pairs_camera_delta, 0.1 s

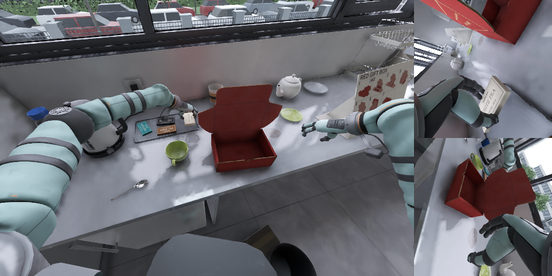R 392 -6 506, 21 37 90, -85 -39 35, 43, tips 12 11 105, 18 67 106, 3 68 105. L -96 -108 710, -5 37 93, -98 17 -12, 45, tips 13 -12 105, 18 -71 106, 3 -69 105. Base. Head 8 42. Camera 1383, -2 -66 -75

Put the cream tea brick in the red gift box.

R: position x=+0 y=+0 z=+0 rotation rx=+0.0 ry=+0.1 rz=+0.0 grip=+1 thumb thumb_x=+0 thumb_y=+0 thumb_z=+0 index index_x=+0 index_y=+0 index_z=+0 middle middle_x=+0 middle_y=+0 middle_z=+0 | L: position x=-8 y=-5 z=-54 rotation rx=+0.0 ry=+3.4 rz=+1.6 grip=-15 thumb thumb_x=+1 thumb_y=-15 thumb_z=-3 index index_x=+0 index_y=+13 index_z=-1 middle middle_x=+0 middle_y=+3 middle_z=-1 | base forward=+0 left=+0 turn_left=+0.0 | head pan=-0.2 tilt=+0.0
